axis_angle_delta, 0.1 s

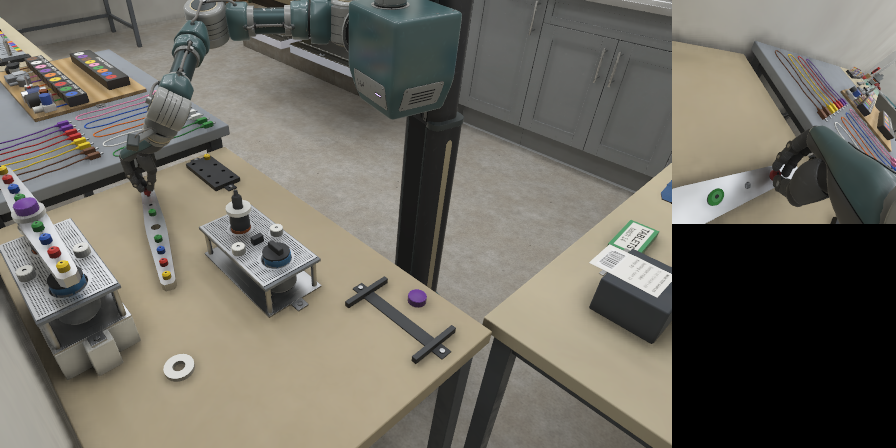R 616 -122 844, -1 0 -100, 68 -74 -1, 2, tips 14 37 124, 24 54 125, 6 54 125, -10 40 63, -21 39 57. Base. Camera 666 937 1458, -36 -71 -60, -89 46 -1

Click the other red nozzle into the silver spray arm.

position: 0.0 0.0 -0.1; gripper: 0.0; thumb: 0.1 0.4 -0.1; index: -0.1 -0.3 -0.1; middle: 0.0 -0.1 -0.1; ring: 0.0 0.1 -0.1; little: 0.0 0.0 0.0
base: 0.0 0.0 0.0
